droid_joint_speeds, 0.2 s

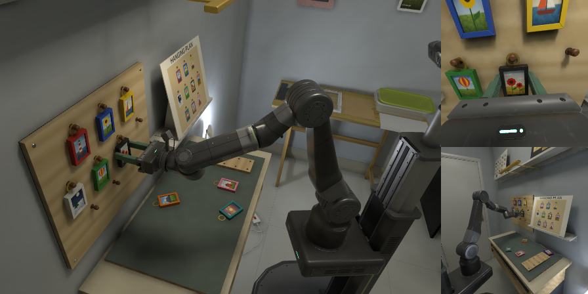R joints -5 34 76 58 -33 -53, 771 -74 344, 93 -38 -1, -38 -93 0, 57. Torso joints 419. Base. Camera 574 741 953, -10 -80 -59, -100 8 6

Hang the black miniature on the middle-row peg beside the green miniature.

[0.00, 0.00, 0.00, 0.00, 0.00, 0.00, 0.33, 0.000, 0.000, 0.000, 0.00]
